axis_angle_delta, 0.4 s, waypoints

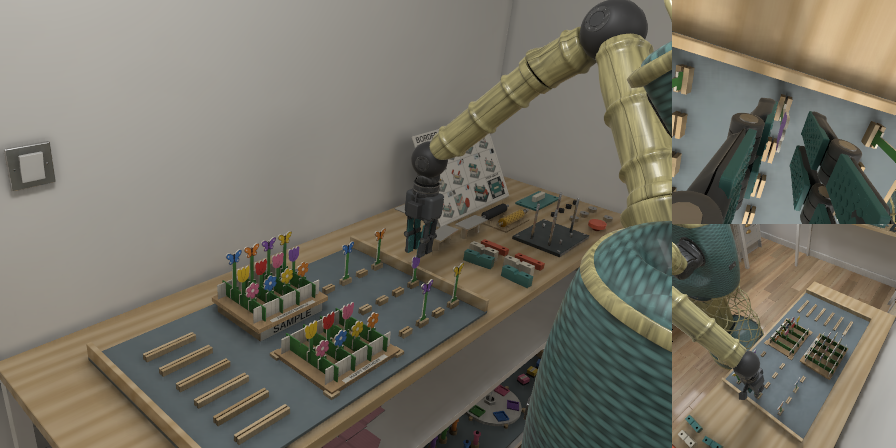R 662 -545 128, 0 0 -100, -99 16 0, 24. Base. Camera 53 749 833, 50 -75 -42, -82 -57 5

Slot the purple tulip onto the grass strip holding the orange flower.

position: 0.0 0.0 -3.7; rotation: 0.17 -0.82 -0.54 0.1; gripper: 1.4
base: 0.0 0.0 0.0
